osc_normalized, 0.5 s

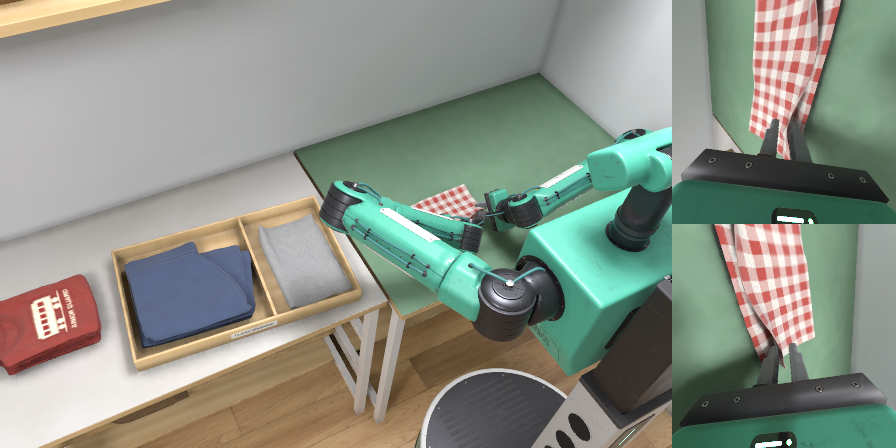R 522 -109 822, 72 0 -69, 69 0 72, 16. L 515 78 816, 71 -1 -70, -70 1 -71, 16. Base. Camera -338 843 2166, 57 -31 -76, -45 -89 3

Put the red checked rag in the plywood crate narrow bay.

[-0.148, 0.009, 0.124, 0.000, 0.105, 0.001, 0.60, -0.136, 0.018, 0.133, -0.001, 0.097, -0.002, 0.60, 0.000, 0.000, 0.000]
